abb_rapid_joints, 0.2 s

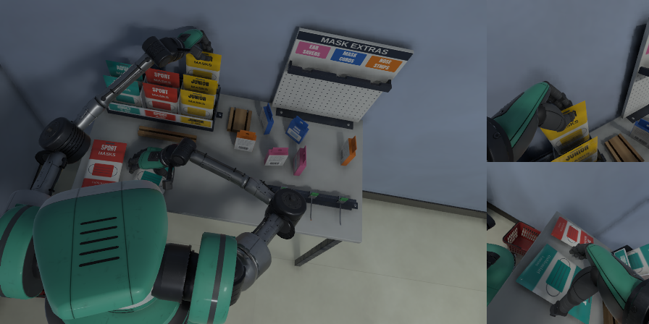R joints 69 37 -79 112 77 -56 -15, 384 35 832, -4 1 -100, 9 100 1, 96, tips 15 -18 120, 21 111 121, 4 112 122, -12 112 119, -28 109 99. L joints 85 5 -53 58 48 -55 44, 714 -88 1067, 15 -49 -86, -97 10 -23, 0, tips 16 -39 123, 22 -53 126, 4 -50 125, -13 -47 122, -28 -49 109. Torso joints 232. Base. Camera -65 -170 2043, 41 -7 -91, 12 -98 13
T_ROB_R: MoveAbsJ [68.6,37.4,-79.4,111.8,77.4,-55.5,-15.4], vmax, fine, tool0;
T_ROB_R: g_MoveTo 96.0;
T_ROB_R: Set_thumb [14.8,-17.6,120.2];
T_ROB_R: Set_index [20.9,111.1,120.7];
T_ROB_R: Set_middle [3.7,112.1,122.4];
T_ROB_R: Set_ring [-12.2,112.4,118.8];
T_ROB_R: Set_little [-27.8,109.4,98.5];
T_ROB_L: MoveAbsJ [84.7,4.9,-52.7,57.8,48.1,-55.3,43.9], vmax, fine, tool0;
T_ROB_L: g_MoveTo 0.0;
T_ROB_L: Set_thumb [15.6,-39.5,123.3];
T_ROB_L: Set_index [22.0,-52.6,125.6];
T_ROB_L: Set_middle [3.9,-50.3,124.7];
T_ROB_L: Set_ring [-12.5,-47.2,121.6];
T_ROB_L: Set_little [-27.5,-49.2,109.4];
Set_torso [231.5];
Set_base [0.0,0.0,0.0];

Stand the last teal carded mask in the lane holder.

T_ROB_R: MoveAbsJ [67.2,37.2,-80.2,110.7,76.2,-54.2,-16.3], vmax, fine, tool0;
T_ROB_R: Set_index [20.9,111.4,120.4];
T_ROB_R: Set_middle [3.7,111.7,122.2];
T_ROB_R: Set_ring [-12.2,111.6,119.5];
T_ROB_L: MoveAbsJ [82.5,5.2,-53.1,58.3,47.1,-53.5,44.0], vmax, fine, tool0;
T_ROB_L: Set_thumb [16.6,-56.8,116.3];
T_ROB_L: Set_index [20.0,-38.9,119.6];
T_ROB_L: Set_middle [4.8,-47.0,122.6];
T_ROB_L: Set_ring [-11.9,-44.4,120.2];
Set_base [0.0,0.2,0.0];
